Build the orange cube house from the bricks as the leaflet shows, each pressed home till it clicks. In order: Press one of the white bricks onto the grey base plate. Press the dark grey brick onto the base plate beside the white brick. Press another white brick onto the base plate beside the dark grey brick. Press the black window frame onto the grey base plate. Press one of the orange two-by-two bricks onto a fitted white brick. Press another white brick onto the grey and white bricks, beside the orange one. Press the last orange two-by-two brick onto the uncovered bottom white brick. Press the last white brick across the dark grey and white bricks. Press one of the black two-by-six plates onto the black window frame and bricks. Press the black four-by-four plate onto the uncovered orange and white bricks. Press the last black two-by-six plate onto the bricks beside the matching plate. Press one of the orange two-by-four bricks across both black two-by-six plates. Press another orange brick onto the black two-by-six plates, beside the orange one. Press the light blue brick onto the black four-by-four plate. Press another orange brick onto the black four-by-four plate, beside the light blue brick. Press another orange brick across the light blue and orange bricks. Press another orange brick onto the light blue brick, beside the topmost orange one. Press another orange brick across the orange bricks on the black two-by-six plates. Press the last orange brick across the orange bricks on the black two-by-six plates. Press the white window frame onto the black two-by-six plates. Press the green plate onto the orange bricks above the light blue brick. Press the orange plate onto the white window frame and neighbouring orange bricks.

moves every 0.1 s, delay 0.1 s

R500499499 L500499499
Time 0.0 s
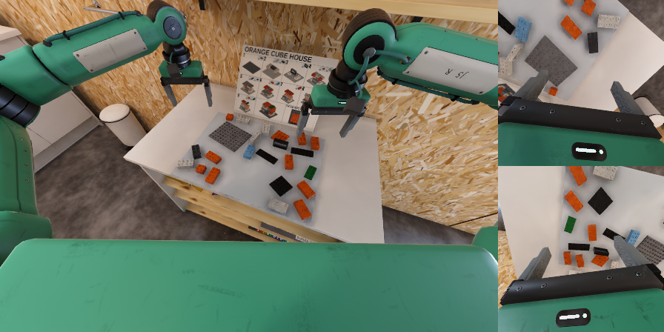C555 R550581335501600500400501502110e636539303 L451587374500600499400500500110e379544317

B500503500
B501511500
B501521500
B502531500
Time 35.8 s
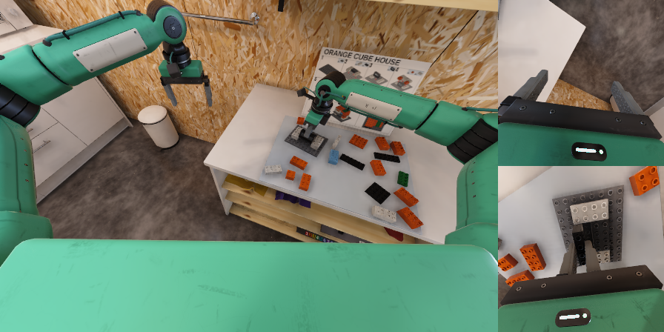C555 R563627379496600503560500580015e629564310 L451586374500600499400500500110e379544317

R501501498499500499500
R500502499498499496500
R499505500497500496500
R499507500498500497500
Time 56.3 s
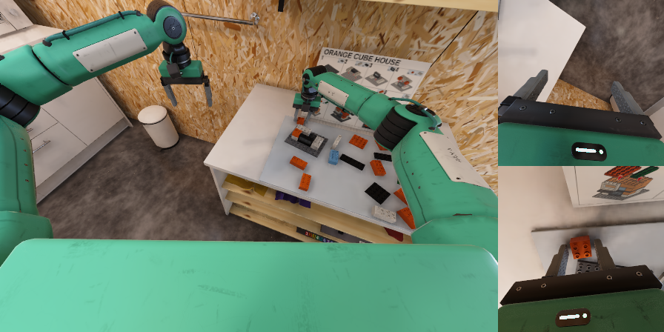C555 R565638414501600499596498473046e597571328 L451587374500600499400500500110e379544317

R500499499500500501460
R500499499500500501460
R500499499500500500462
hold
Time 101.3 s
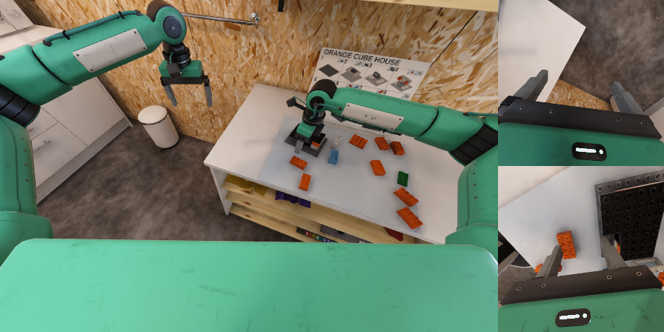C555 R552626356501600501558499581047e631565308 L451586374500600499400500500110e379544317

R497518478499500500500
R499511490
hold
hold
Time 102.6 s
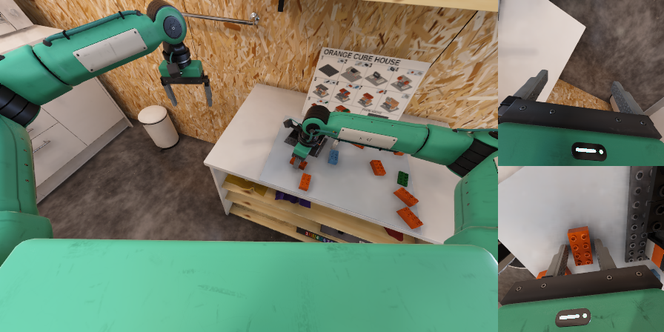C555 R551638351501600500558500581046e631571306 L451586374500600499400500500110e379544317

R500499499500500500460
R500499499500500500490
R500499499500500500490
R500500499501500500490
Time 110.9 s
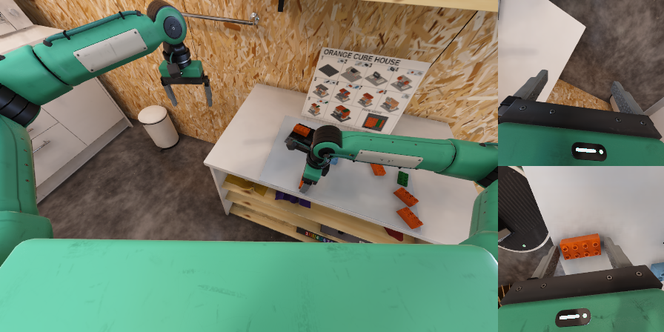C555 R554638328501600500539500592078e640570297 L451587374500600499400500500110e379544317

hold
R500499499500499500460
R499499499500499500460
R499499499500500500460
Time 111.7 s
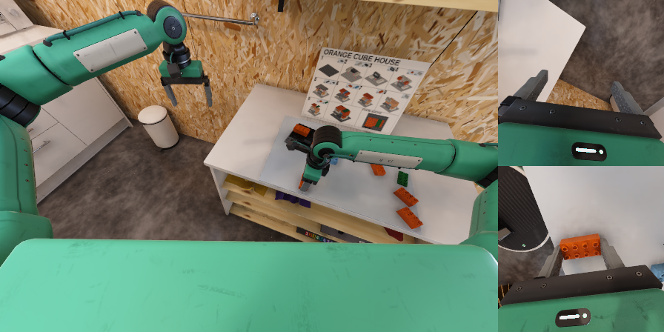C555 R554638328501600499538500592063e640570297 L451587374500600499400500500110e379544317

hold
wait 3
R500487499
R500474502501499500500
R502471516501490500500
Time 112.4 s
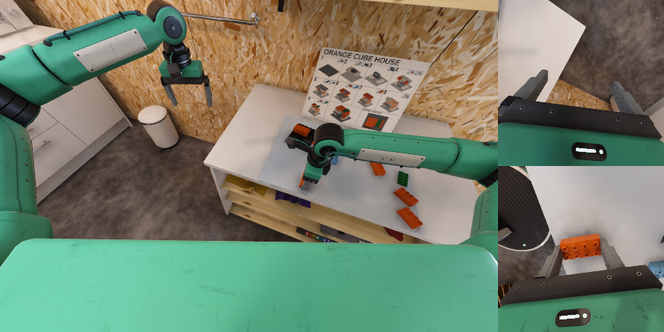C555 R554633329501600500538500593063e640568297 L451587374500600499400500500110e379544317

R504474532500480500500
R506478544499472500500
R507480551500468500500
R507481554501466500500e485487518
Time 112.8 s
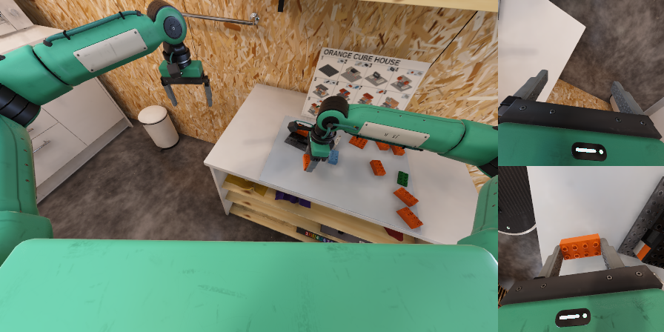C555 R556623347501600499499501600063e637563302 L451587374500600499400500500110e379544317

R507482554501466500500
R507485554501466500500
R508489556501465500500
R508495555501465499500
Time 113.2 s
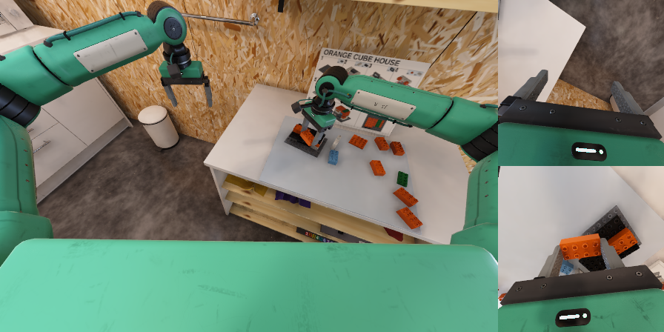C555 R560617372501600499449501586063e629559311 L451587374500600499400500500110e379544317

R507500554501465499500
R505505541501473499500
R504508527501483500500
R503506512501491500500
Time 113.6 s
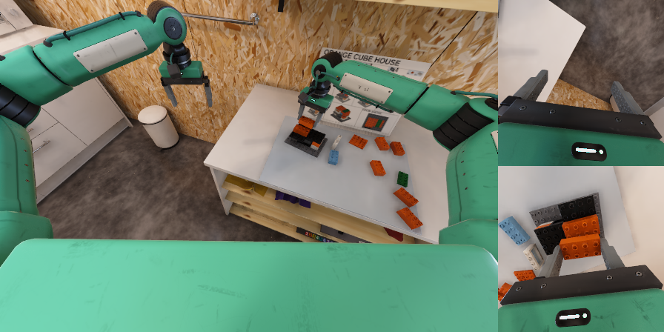C555 R562618391501600499419502559063e620560318 L451587374500600499400500500110e379544317

R501502502
R500500499
hold
R500501499
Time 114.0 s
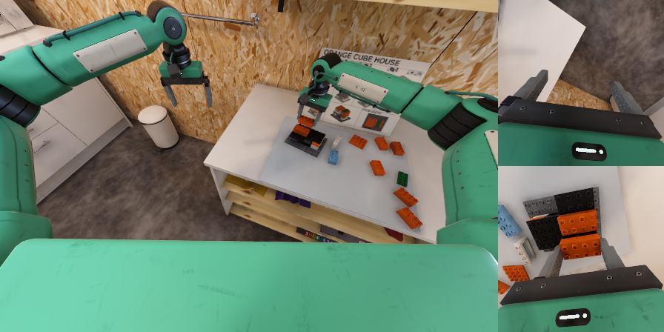C555 R562619392501600500417501556063e619560318 L451587374500600499400500500110e379544317

R499507499
R499513499
R499512498
R499507496
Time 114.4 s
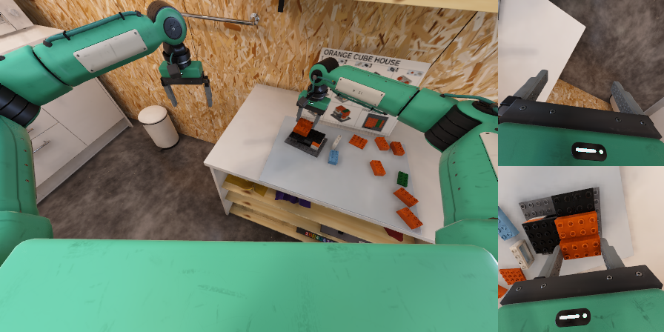C555 R562624392501600499417502556063e618562318 L451587374500600499400500500110e379544317

R499503496
hold
R499500499
R498500500
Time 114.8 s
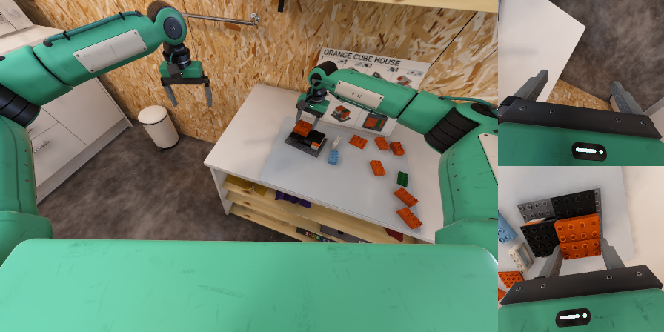C555 R562625391501600500417501556063e619563318 L451587374500600499400500500110e379544317

R499500500
R500500499
R501502499
R501505499
R501508499
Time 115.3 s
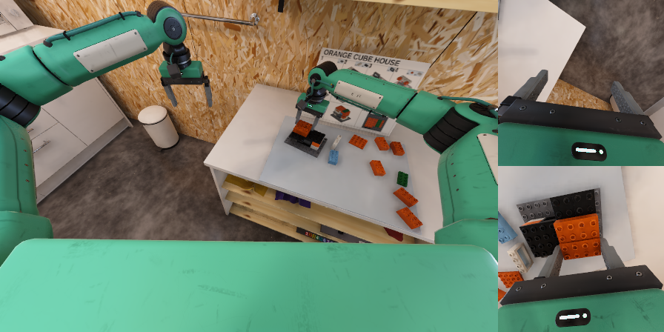C555 R562625391501600500417501556063e619563318 L451587374500600499400500500110e379544317

R501512499
R501515499
R501515498
R501515498
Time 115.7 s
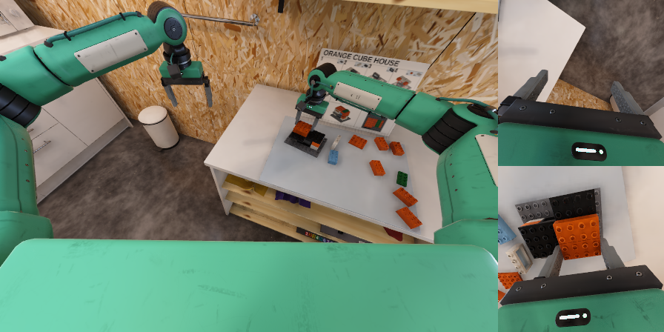C555 R562626392501600500417501556063e619564319 L451587375500600499400500500110e379544318

hold
hold
R501508499500500500500
R500502499500500500513
R500500499
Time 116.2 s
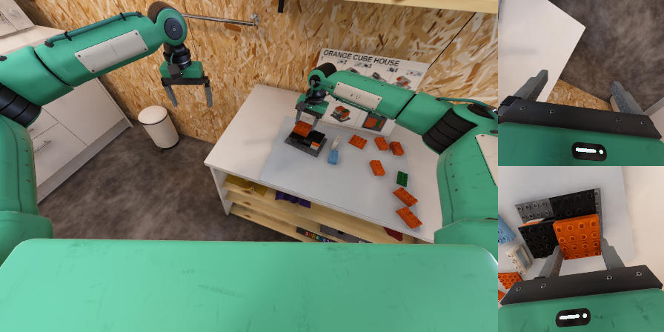C555 R562626392501600500417501556068e619563318 L451587375500600499400500500110e379544318

hold
hold
hold
hold
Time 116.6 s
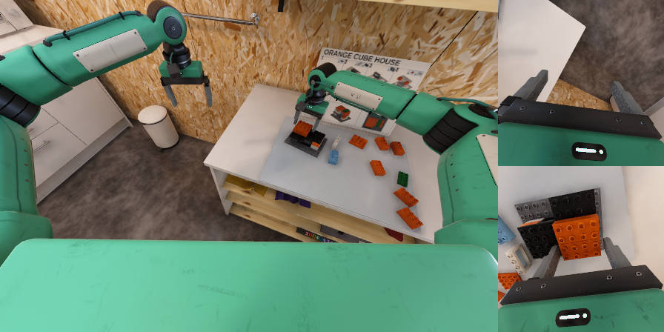C555 R562626391501600500417501556076e619563318 L451587374500600499400500500110e379544317

hold
R500489499
R501479497500502500500
R508480489501512500500
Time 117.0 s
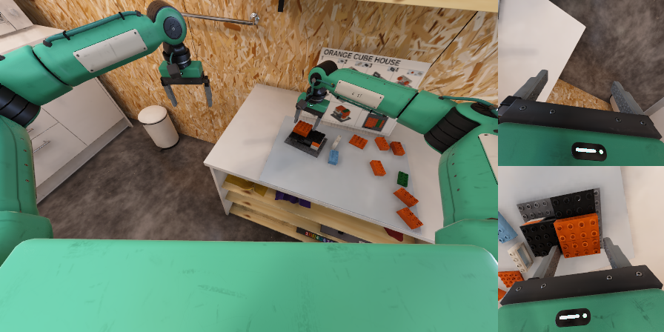C555 R562622391501600500418501557076e619561318 L451587374500600499400500500110e379544317

R516487480501522500497e518493488
R522493474500528500500e524496481
R523498472499531501500e525500478
R524501471499533501500
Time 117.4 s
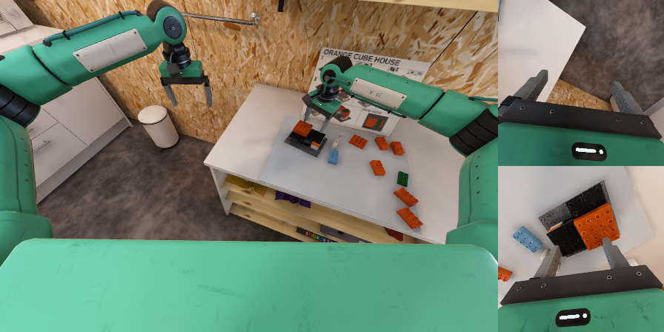C555 R570619381501600501447500585073e630560309 L451587374500600499400500500110e379544317

R524503470499533500494
R523507470500533500500
R523511471500534500500
R523515471500533500500
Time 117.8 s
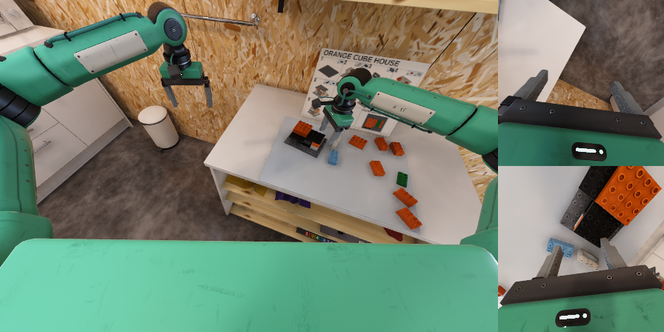C555 R581622368501600500496500600067e641561297 L451587374500600499400500500110e379544317

R522516472500531500500
R518513478500525500500
R512510485500517500500
R505505492499509500500
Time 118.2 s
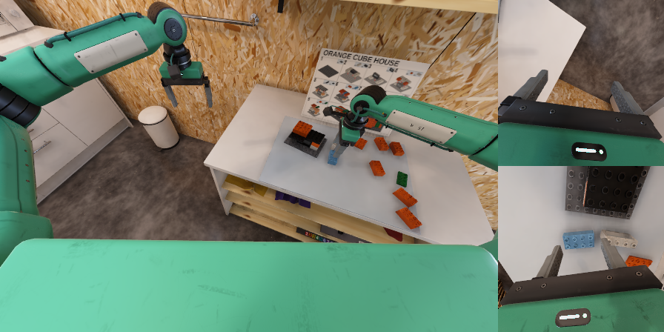C555 R589629359501600500534499594067e648563287 L451587374500600499400500500110e379544317

R501501497
R499499499500500500500
R499499499
R499501499
R499513500
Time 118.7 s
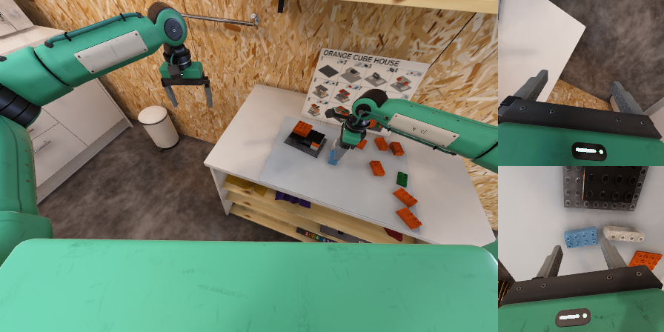C555 R590629358501600500536500593067e648564287 L451587374500600499400500500110e379544317

R499524500
R500520499
R500509499e499499503
Re499498503
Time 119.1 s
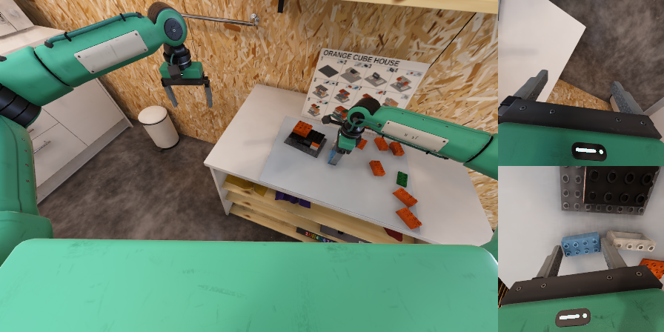C555 R589637358501600499536500593067e647565288 L451587374500600499400500500110e379544317

hold
hold
hold
R500500499500500500460
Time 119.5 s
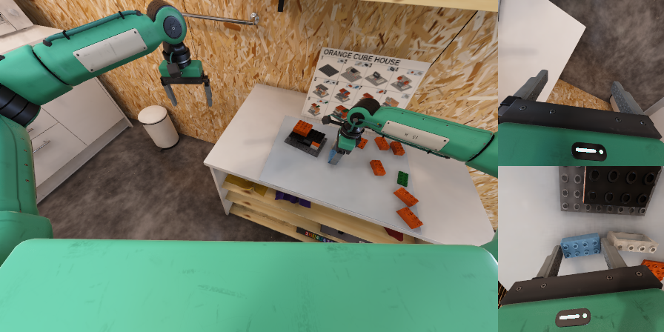C555 R589637358501600500536500593067e647565288 L451586374500600499400500500110e379544317

R500499499500500500460
R500499499500500500490
R499499499500500500490
R499499499500500500490
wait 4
R500486499
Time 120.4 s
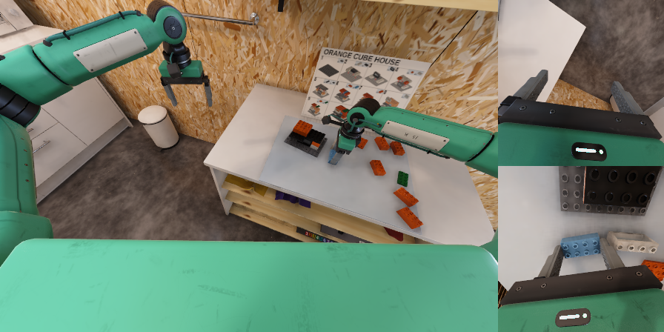C555 R589637358501600500536500593063e647565288 L451587374500600499400500500110e379544317

R499474500
R493469507500502500500
R486469515500505500500
R479473523500507500500
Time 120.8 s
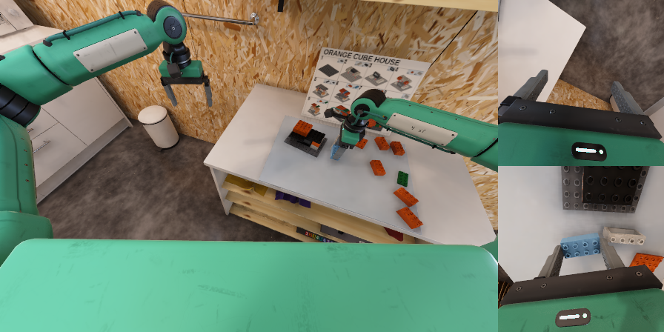C555 R587626361501600500538500592063e646562291 L451586374500600499400500500110e379544318

R473478529500508500500
R470484533501510500500
R470491533501510500500
R476496527501508500500
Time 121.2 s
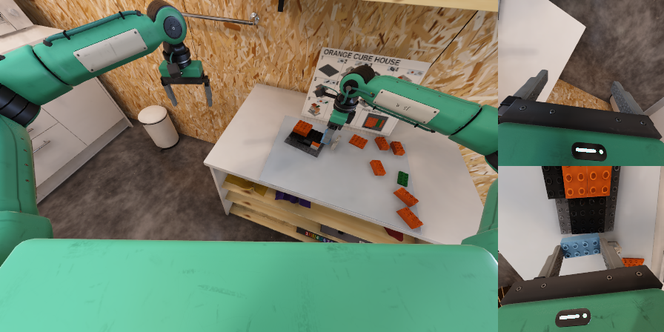C555 R576618374501600499551500586063e634561305 L451587374500600499400500500110e379544317

R484498518501505499500
R492498508
R498498501500501500500
hold
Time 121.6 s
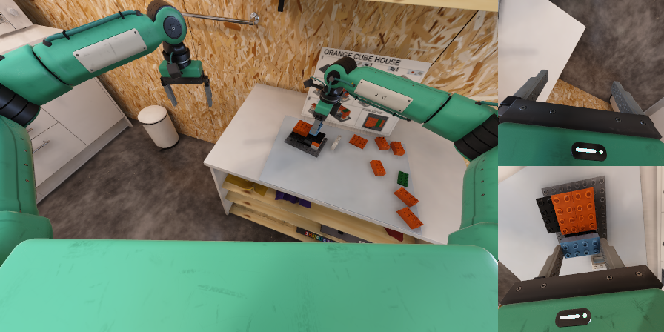C555 R570617381502600500556499583063e630561310 L451587374500600499400500500110e379544317

R500500499
hold
hold
R500506499e498500502
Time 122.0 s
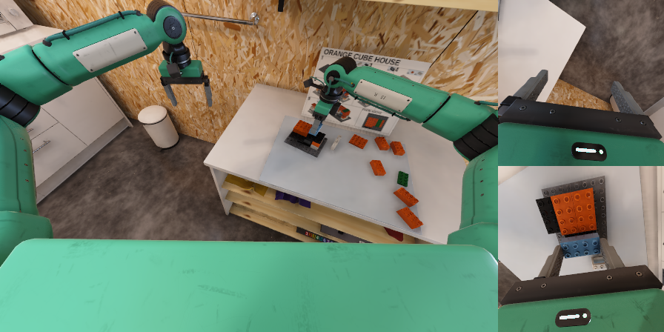C555 R570618381501600500557500582063e629561310 L451587374500600499400500500110e379544317

R500513499
R498512500
R497508501
R498503501501500500500
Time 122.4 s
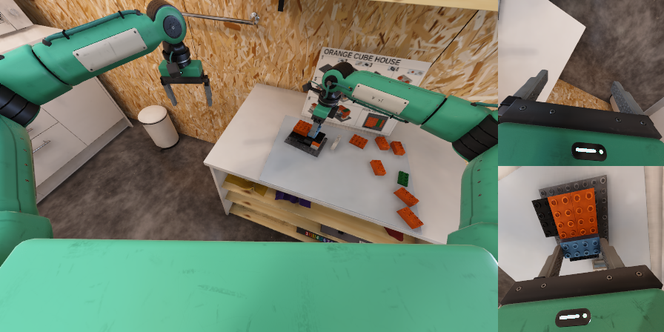C555 R569622381501600500557500582063e629562310 L451586374500600499400500500110e379544317

R500500500
R499500499
R498500497
R499501498
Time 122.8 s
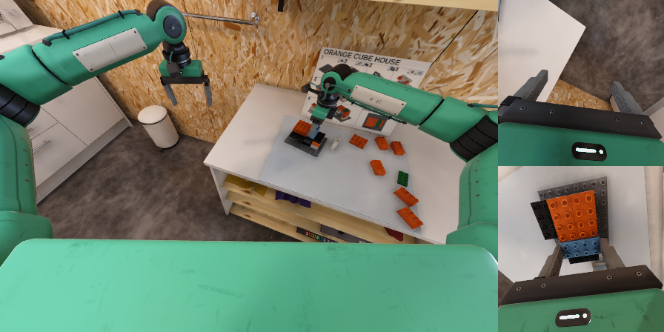C555 R569623381501600500557499582063e629562310 L451586374500600499400500500110e379544317

hold
R501502500
R501505500
R501508499
